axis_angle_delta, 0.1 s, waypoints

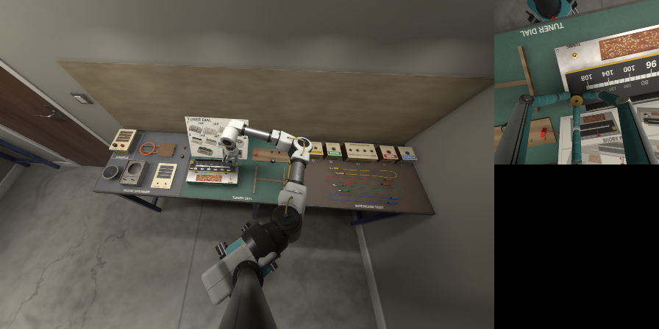R 503 -260 118, 0 0 -100, 98 18 0, 29, tips 0 -21 199, 18 10 199, -18 10 200. Base. Head -35 62. Camera 35 -46 1080, 38 -26 -89, -57 -82 0

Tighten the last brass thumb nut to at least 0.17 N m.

position: 0.0 0.0 0.0; rotation: 0.00 0.00 1.00 15.9; gripper: 2.9; thumb: 0.0 0.0 0.0; index: 0.0 0.0 0.0; middle: 0.0 0.0 0.0
base: 0.0 0.0 0.0
head: 0.2 0.0
